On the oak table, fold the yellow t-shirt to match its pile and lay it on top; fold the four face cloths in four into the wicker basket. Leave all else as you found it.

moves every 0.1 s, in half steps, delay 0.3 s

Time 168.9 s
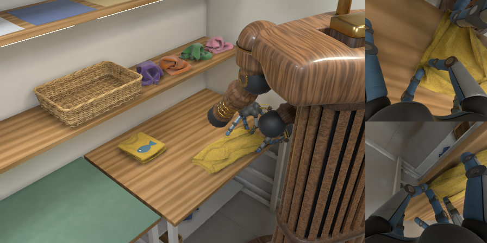C533 R611789640473593526433463564000t500492680i616500677m500510679r385500677e581691535 L587789667505599488540486409024t500522679i645500658m500479679r354500658e534711584

L496456506502512500500
L490454504502514500500
L478454504502516500500
L468456500502516500500
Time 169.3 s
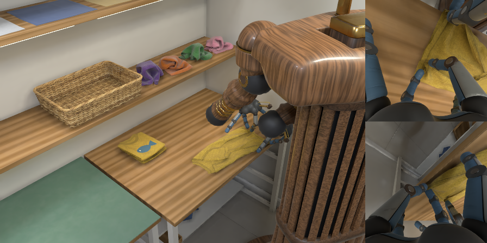C533 R611789640473593526433463564000t500492680i616500677m500510679r385500677e581691535 L587784668505599488536487407024t500522679i646500658m500479679r354500657e533709585

L454462494502518500500
L442466490502520500500
L430470484502522500500e448496478
L420476478504522500500e442498470
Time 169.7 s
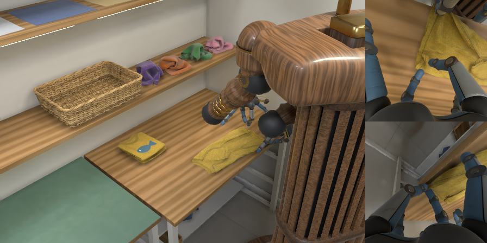C533 R611789640473593526433463564000t500492680i616500677m500510679r385500677e581691535 L581775668504599490524489404024t500522679i646500658m500479679r354500657e528707585

L414482472504522502500e444502462
L414484468502522502500e446504458
L418486464502522500500e448504454
L424488460502522500500e452504450
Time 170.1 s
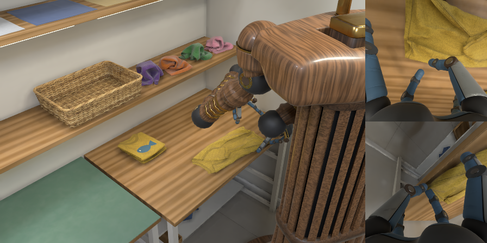C533 R611789640473593526433463564000t500492680i616500677m500510679r385500677e581691535 L564769665502600493507493401024t500522679i646500658m500479679r354500657e516708579

L430490456502522502500e456504450
L434492456502522502500
L440492456502520502500
L446492456502520500500
